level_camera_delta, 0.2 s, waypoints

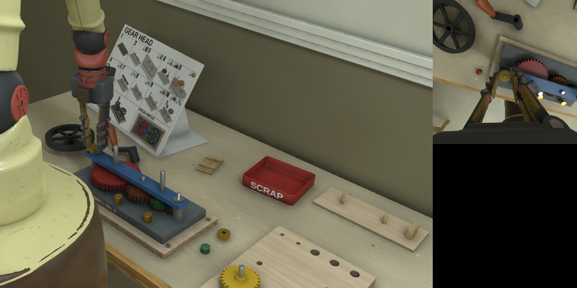R -257 697 1230, 1 100 0, 95 0 -32, 29. Base. Camera 823, 4 48 87, 100 -8 0

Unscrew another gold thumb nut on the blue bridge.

R499500499500501500515
